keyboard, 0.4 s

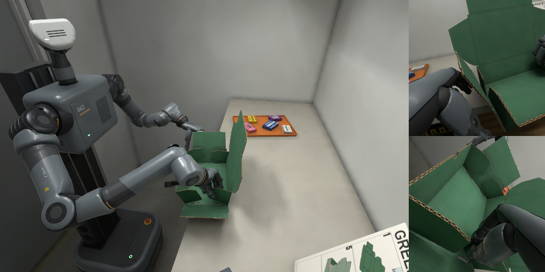R 17 591 547, 36 93 -8, 23 -1 97, 0, tips 17 34 124, 24 48 123, 6 48 121, -13 48 119. L -45 574 812, 13 86 -49, -98 18 7, 96, tips 17 9 123, 29 -102 125, 6 -103 125, -18 -103 121. Base. Camera 1483, -1 53 85, 100 3 0

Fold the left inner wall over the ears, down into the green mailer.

L> d1 s1 i1 q1 thumb 0 2 0 index 0 -2 -2 middle 0 -2 0 ring 0 -2 0
